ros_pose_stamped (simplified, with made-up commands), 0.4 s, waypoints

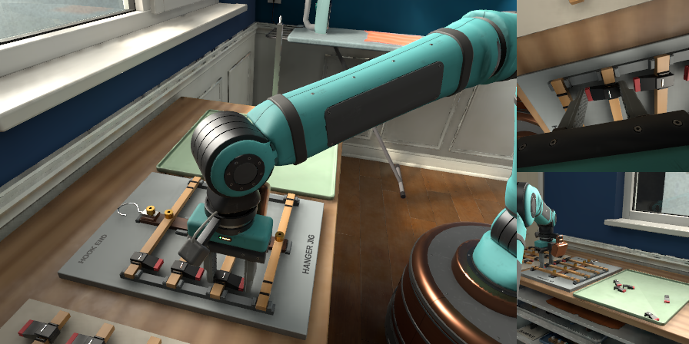R 805 417 38, 1 0 -100, 99 -13 1, 49. Base. Camera 738 764 467, 7 -83 -55, -99 -12 4
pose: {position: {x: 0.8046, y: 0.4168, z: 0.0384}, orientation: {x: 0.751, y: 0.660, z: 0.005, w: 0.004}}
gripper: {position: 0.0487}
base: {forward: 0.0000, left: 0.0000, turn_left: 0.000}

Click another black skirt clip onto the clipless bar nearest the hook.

pose: {position: {x: 0.8049, y: 0.4168, z: 0.0312}, orientation: {x: 0.752, y: 0.660, z: 0.000, w: 0.001}}
gripper: {position: 0.0388}
base: {forward: 0.0000, left: -0.0001, turn_left: 0.000}
